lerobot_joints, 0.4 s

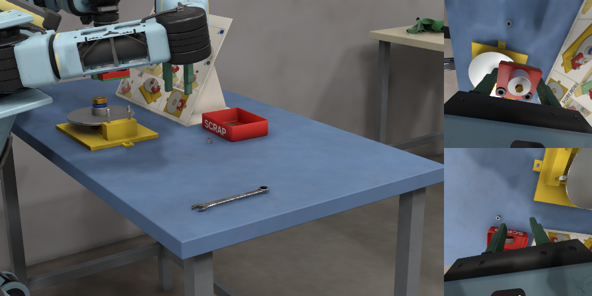R joints 127 33 -87 102 -82 96 47, 494 -133 130, 0 0 -100, -38 92 0, 48. L joints 126 34 -84 116 100 -97 -7, 427 116 134, 0 0 -100, 100 1 0, 76. Torso joints 382. Base. Camera -326 -1636 533, 50 81 -31, 84 -54 -2
{"right_j1.pos": 126.7, "right_j2.pos": 33.3, "right_j3.pos": -87.2, "right_j4.pos": 102.3, "right_j5.pos": -81.8, "right_j6.pos": 95.5, "right_j7.pos": 47.1, "right_grip.pos": 44, "left_j1.pos": 125.7, "left_j2.pos": 34.1, "left_j3.pos": -83.6, "left_j4.pos": 115.8, "left_j5.pos": 99.5, "left_j6.pos": -96.9, "left_j7.pos": -6.8, "left_grip.pos": 69, "t1.pos": 382.3, "forward.pos": 0.0, "left.pos": 0.0, "turn_left.pos": 0.0}

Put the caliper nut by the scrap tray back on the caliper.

{"right_j1.pos": 121.8, "right_j2.pos": 38.7, "right_j3.pos": -88.5, "right_j4.pos": 97.1, "right_j5.pos": -87.6, "right_j6.pos": 93.3, "right_j7.pos": 4.9, "right_grip.pos": 44, "left_j1.pos": 127.2, "left_j2.pos": 18.9, "left_j3.pos": -83.9, "left_j4.pos": 113.7, "left_j5.pos": 100.7, "left_j6.pos": -94.8, "left_j7.pos": 6.2, "left_grip.pos": 60, "t1.pos": 381.4, "forward.pos": -0.1, "left.pos": 0.0, "turn_left.pos": 0.0}
